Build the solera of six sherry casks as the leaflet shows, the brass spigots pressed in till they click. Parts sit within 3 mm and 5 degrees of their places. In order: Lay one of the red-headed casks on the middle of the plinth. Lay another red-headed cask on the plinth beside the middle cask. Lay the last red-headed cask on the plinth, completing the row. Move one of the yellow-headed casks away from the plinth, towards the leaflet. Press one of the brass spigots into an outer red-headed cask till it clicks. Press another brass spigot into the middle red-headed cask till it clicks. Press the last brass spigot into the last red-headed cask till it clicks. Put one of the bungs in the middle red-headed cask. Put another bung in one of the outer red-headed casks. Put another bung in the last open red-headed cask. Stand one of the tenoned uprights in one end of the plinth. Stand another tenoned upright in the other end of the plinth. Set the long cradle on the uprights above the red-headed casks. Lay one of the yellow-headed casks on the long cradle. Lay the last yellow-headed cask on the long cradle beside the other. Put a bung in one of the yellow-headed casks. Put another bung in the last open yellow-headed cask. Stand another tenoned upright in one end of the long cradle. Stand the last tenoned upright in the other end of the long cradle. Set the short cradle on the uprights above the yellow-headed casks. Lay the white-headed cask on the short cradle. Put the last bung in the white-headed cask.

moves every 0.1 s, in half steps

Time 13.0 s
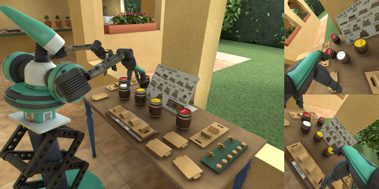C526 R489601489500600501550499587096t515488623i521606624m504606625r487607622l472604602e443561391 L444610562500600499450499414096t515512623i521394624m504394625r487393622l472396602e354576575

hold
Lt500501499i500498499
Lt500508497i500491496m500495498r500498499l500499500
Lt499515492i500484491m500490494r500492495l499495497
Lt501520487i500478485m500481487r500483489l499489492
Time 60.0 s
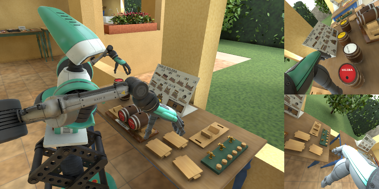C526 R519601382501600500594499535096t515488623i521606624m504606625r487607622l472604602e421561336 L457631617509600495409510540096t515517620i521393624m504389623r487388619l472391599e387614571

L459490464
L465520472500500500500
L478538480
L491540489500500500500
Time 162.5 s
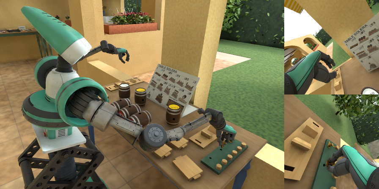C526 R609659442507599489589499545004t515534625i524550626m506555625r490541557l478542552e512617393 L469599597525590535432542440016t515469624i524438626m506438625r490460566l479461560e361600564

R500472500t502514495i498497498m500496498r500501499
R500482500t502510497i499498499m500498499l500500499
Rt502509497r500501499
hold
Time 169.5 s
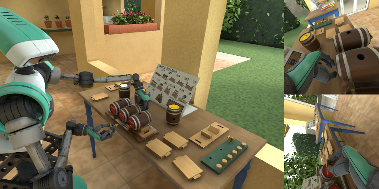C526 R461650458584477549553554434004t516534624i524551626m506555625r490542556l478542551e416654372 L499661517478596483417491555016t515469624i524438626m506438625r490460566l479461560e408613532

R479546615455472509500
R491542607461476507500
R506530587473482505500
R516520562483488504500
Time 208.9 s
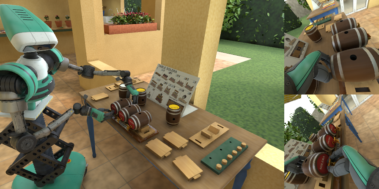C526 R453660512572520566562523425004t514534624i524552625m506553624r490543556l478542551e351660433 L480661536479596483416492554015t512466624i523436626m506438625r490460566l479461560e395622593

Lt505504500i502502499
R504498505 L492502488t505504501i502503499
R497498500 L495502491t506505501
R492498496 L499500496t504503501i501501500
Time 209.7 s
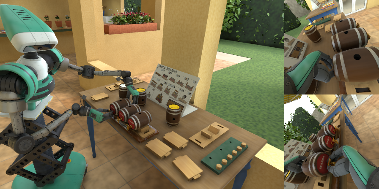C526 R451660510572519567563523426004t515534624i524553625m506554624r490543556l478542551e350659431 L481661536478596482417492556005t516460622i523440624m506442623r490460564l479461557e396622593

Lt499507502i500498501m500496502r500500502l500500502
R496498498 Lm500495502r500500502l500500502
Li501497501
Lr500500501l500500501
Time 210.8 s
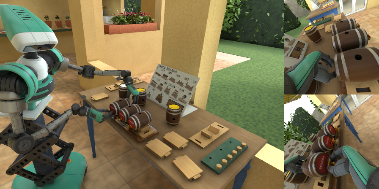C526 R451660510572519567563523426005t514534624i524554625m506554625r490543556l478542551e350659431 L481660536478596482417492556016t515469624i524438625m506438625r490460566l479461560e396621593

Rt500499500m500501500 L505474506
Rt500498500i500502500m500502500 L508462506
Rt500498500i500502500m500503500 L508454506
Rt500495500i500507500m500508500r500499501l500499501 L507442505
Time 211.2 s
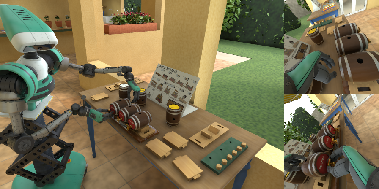C526 R451660510572519567563523426010t514531624i524556625m506557625r490543556l478542551e350659431 L483652538478596482417491556016t515469624i524438625m506438625r490460566l479461560e397619593

Rt500491500i500513500m500513500r500497503 L504438505
R497498500t501494500i500511500m500510500r500498506l500499504 L503438503
R495498497t501497500l500499503 L503444503
R488496492r500500503l501499506 L501458502
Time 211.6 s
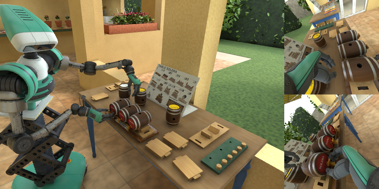C526 R450660509572519567563523426028t515525625i524568625m506568625r490540561l478540554e349659430 L483640538478596482417492556016t515469624i524438625m506438625r490460566l479461560e400614593

R482494489r500500502 L501472502
R474490485r500500502l501499504 L500486500
R468490480r500500502l500500502e480492473
R465490477r500500502e478490468
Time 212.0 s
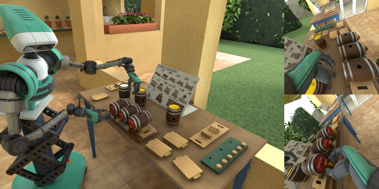C526 R444658506572519567563523426028t515525625i524568625m506568625r490540564l479539559e346658426 L483637539478596482417491556016t515469624i524438625m506438625r490460566l479461560e400612593

R468490480r500500502l500500501e478490474
R474492485r500500502e482492481
R484494490i499500500
R493496495
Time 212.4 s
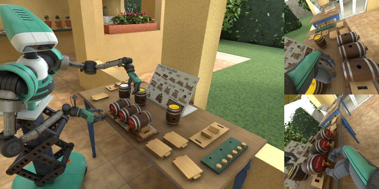C526 R439657503572519567563524426028t515525625i524568625m506568625r490540566l479539560e342656422 L483637539478596482417491556016t515469624i524438625m506438625r490460566l479461560e400612593

R496498498
hold
hold
hold
R509488495496500501500
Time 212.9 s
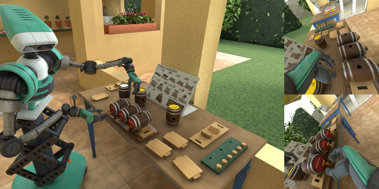C526 R439657503572519567563523426028t515525625i523568625m506568625r490540566l479539560e341656422 L483637538478596482417492556016t515469624i524438625m506438625r490460566l479461560e400612593

R518476487488500502500
R530462477480500504500
R538456470473498505500
R544456465465498506500e558496491
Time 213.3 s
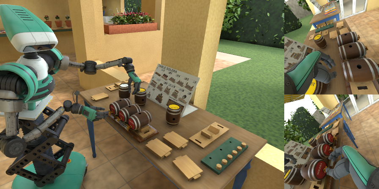C526 R444650499571530564562515423028t515525625i523568625m506568625r490540566l479539560e347656421 L483637539478596482417492556016t515469624i524438625m506438625r490460566l479461560e400612593

R544460462463496505500
R544464460462496508500
R543470458462494508500
R540472458462492508500
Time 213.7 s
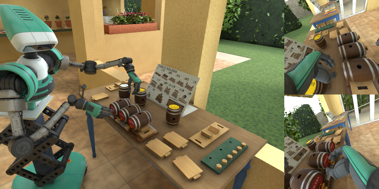C526 R453644490567549555564498424028t515525625i523568625m506568625r490540566l479539560e359654418 L483637539478596482417492556016t515469624i524438625m506438625r490460566l479461560e400612593

R540474458462492508500e557476475
R539474456464492510500 L500498500
R536476456465490511500
R533478456465486511500
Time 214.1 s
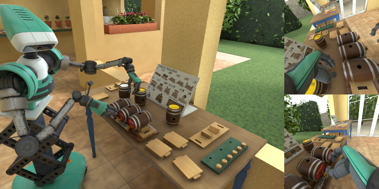C526 R461640481560567544570483431028t515525625i523568625m506568625r490540566l479539560e370649413 L484637539478596482417491556016t515469624i524438625m506438625r490460566l479461560e400612593

R531478456467486510500
R529478457467484510500
R526478457467484510500
R523478457468482509500e529456463
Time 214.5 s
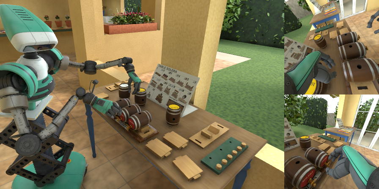C526 R467636471550581532579473444028t515525625i523568625m506568625r490540566l479539560e377642407 L484637539478596482417492556016t515469624i524438625m506438625r490460566l479461560e400612593

R522478458468480509500
R520478459471478509500
R519480460471476509500
R516480460471476506500
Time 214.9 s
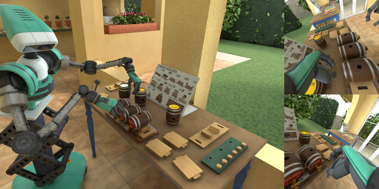C526 R471632462540589520588468464028t515525625i523568625m506568625r490540566l479539560e381633399 L484637539478596482417492556016t515469624i524438625m506438625r490460566l479461560e400612593

R513482460473474505500
R510484463474474504500
R510488465474472504500
R508494467474472504500
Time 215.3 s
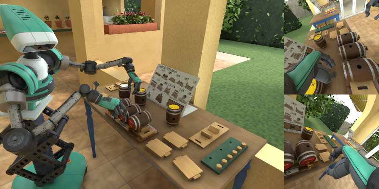C526 R473629454535593508593466488028t515525625i523568625m506568625r490540566l479539560e381625393 L484637539478596482417492556016t515469624i524438625m506438625r490460566l479461560e400612593

R507498465474472501500
R504508468477472498500
R504516471480474498500
R503520479485480497500
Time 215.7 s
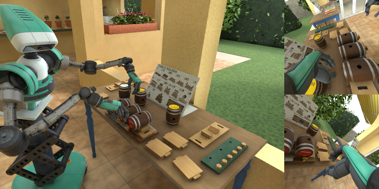C526 R474631447534594499593466512028t515525625i523568625m506568625r490540566l479539560e377618387 L484637539478596482417492556016t515469624i524438625m506438625r490460566l479461560e400612593

R502520487490486498500
R500512494494494500500
R499504498
hold
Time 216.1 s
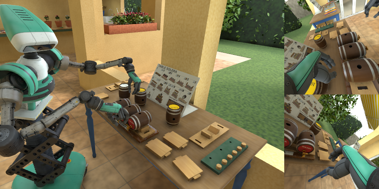C526 R475633445535594496592466520028t515525625i523568625m506568625r490540566l479539560e375617385 L484637539478596482417491556016t515469624i524438625m506438625r490460566l479461560e400612593

hold
hold
B502498502
B507493504
B512487508
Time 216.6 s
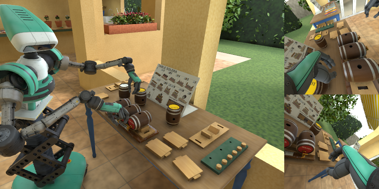C526 R475633446535593496592466520028t515525625i523568625m506568625r490540566l479539560e377617384 L484637539479596482417492555016t515469624i524438625m506438625r490460566l479461560e401612592

B517482511
B522478514
B527473516
B530469519
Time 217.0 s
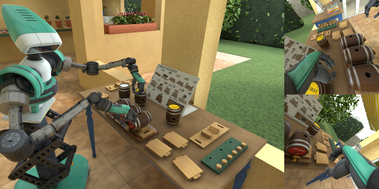C526 R487633443535594497591466523028t515525625i523568625m506568625r490540566l479539560e390617378 L492637536479596481415492552016t515469624i524438625m506438625r490460566l479461560e407612586

B534466521
B537463523
B539461525
B541459526
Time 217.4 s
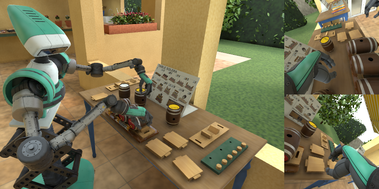C526 R507634439535594500590466529028t515525625i523568625m506568625r490540566l479539560e414617368 L506637533480596480412492546016t515469624i524438625m506438625r490460566l479461560e417612577

B542458526
B542458526
B541459526
B541459525
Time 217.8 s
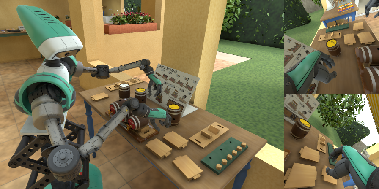C526 R530634437535594502587466536028t515525625i523568625m506568625r490540566l479539560e443617359 L522637530482596479409491540016t515469624i524438625m506438625r490460566l479461560e430612568

B539461524
B536464523
B533467521
B529470518
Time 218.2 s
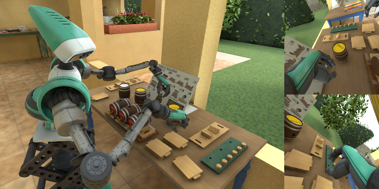C526 R550634436535594505585467542028t515525625i523568625m506568625r490540566l479539560e469617353 L536637529483596478406491533016t515469624i524438625m506438625r490460566l479461560e442612560

B525475516
B520479513
B516484510
B510489506
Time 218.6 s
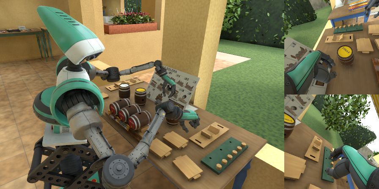C526 R562634437534594506583467545028t515525625i523568625m506568625r490540566l479539560e484617350 L544637528484596477405491530016t515469624i524438625m506438625r490460566l479461560e449612556

B505495503
hold
hold
hold
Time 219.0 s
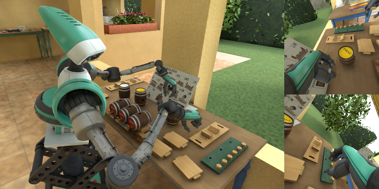C526 R563633437535594506583466545028t515525625i523568625m506568625r490540566l479539560e486617350 L545637528484596477405492529016t515469624i524438625m506438625r490460566l479461560e450612556

hold
R510506499501504502500t500499500i500501500m500501501
R517510501503510503500t500495500i500505500m500505501
R530514498502518506500m500505500
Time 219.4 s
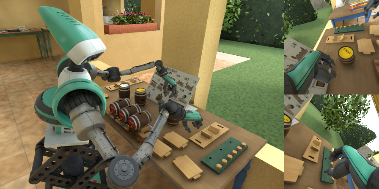C526 R565635437534594506584467542031t515524625i523570625m506570626r490540566l479539560e487619351 L545637528484596477405491529016t515469624i524438625m506438625r490460566l479461560e450612556

R543516492504526507500
R552518484505532509500t500499500
R553518479505534509500
R552518474504536507500
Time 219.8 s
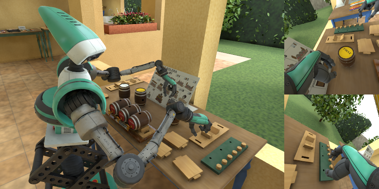C526 R575638434528596503593472523038t515520625i523573625m506573625r490540566l479539560e491623359 L545637528484596477405491529016t515469624i524438625m506438625r490460566l479461560e450612556

R550518476504536507500
R547516475504536507500
R543516477504536507500
R542518478504536507500
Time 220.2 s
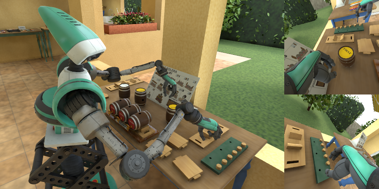C526 R585642428522597499597478497038t515520625i523573625m506573625r490540566l479539560e495626368 L545637528484596477405491529016t515469624i524438625m506438625r490460566l479461560e450612556

R540518479505536509500
R537518479504538507500
R534518479504538507500
R531518481504536507500
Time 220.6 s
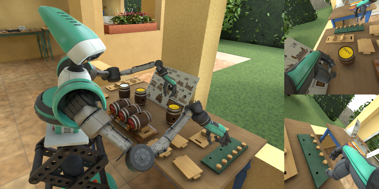C526 R593647424516599498594485471038t515520625i523573625m506573625r490540566l479539560e500627377 L545637528484596477405491529016t515469624i524438625m506438625r490460566l479461560e450612556

R530516483504536507500
R527518485504536507500
R524518485504536507500
R522518486504536507500
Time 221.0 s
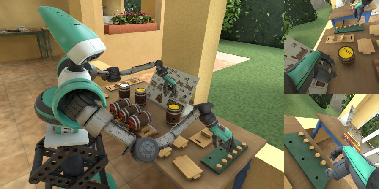C526 R599651421509600498584492447038t515520625i523573625m506573625r490540566l479539560e504625387 L545637528484596477405491529016t515469624i524438625m506438625r490460566l479461560e450612556

R522516489504536507500
R519518492504534507500
R518520493504532507500
R512524495504524505500
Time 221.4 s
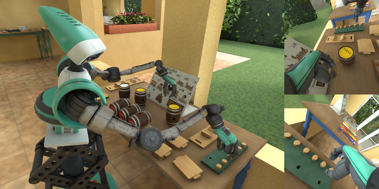C526 R603655419502600500569499428038t515520625i523573625m506573625r490540566l479539560e508620397 L545637528484596477405491529016t515469624i524438625m506438625r490460566l479461560e450612556

R509528498503518503500
R503530497
R500524500
R499516498
